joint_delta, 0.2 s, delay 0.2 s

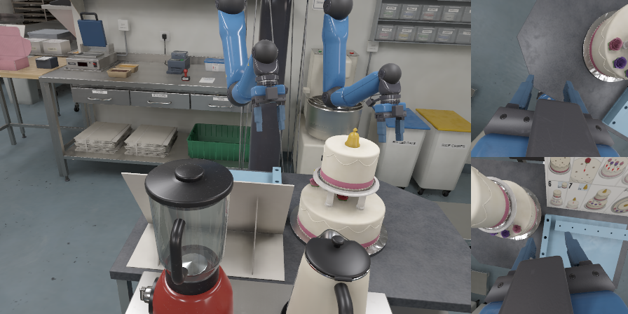R joints -11 24 111 0 -112 3, 591 -116 298, 39 8 -92, 15 -99 -3, 60. L joints 19 4 123 3 -106 -5, 477 340 211, 35 7 -94, 22 -98 1, 62. Torso joints 804. Base. Camera 1598 -309 696, -89 8 -44, 7 100 3

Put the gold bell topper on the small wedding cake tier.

R514478510501508496500 L499500500499500500500 B500500500
